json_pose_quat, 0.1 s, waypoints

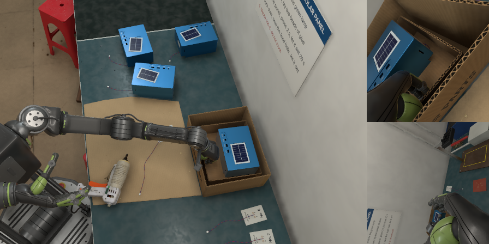R 366 117 1234, 19 98 10, 90 -13 -41, 96, tips 15 -12 123, 21 106 124, 4 106 126, -13 107 122, -28 103 103. L 558 544 753, -32 -5 -95, -80 -52 30, 0, tips 17 -39 124, 25 -54 125, 4 -51 125, -12 -46 120, -27 -49 109. Camera 756 -16 2083, -24 44 -87, 84 54 4
{"right": {"position": [0.366, 0.117, 1.234], "rotation": [0.583, -0.596, -0.308, -0.459], "gripper": 0.096, "thumb": [0.015, -0.012, 0.123], "index": [0.021, 0.106, 0.124], "middle": [0.004, 0.106, 0.126], "ring": [-0.013, 0.107, 0.122], "little": [-0.028, 0.103, 0.103]}, "left": {"position": [0.558, 0.544, 0.753], "rotation": [0.101, 0.861, -0.482, -0.126], "gripper": 0.000, "thumb": [0.017, -0.039, 0.124], "index": [0.025, -0.054, 0.125], "middle": [0.004, -0.051, 0.125], "ring": [-0.012, -0.046, 0.120], "little": [-0.027, -0.049, 0.109]}}

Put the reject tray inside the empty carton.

{"right": {"position": [0.366, 0.117, 1.235], "rotation": [0.582, -0.595, -0.311, -0.459], "little": [-0.028, 0.104, 0.102]}, "left": {"rotation": [0.109, 0.859, -0.484, -0.127], "gripper": 0.001, "thumb": [0.016, -0.045, 0.122], "index": [0.024, -0.051, 0.124], "middle": [0.004, -0.051, 0.124], "ring": [-0.012, -0.045, 0.119], "little": [-0.027, -0.050, 0.108]}}
